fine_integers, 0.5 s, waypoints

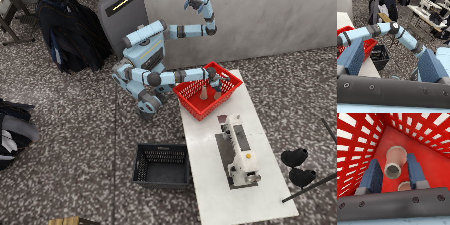R 776 33 883, 42 18 -89, 40 -92 0, 44. L 398 211 1309, 19 -98 -7, -98 -19 11, 94. Camera 1180 -960 2165, -38 39 -84, 79 61 -8
77608,3272,88325,-29012,-6100,-6989,4364,39770,21118,130912,14452,-10700,12330,9400

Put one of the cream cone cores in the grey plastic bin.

77644,3243,88335,-28995,-6107,-7021,3816,39752,21113,130915,14448,-10705,12332,9400
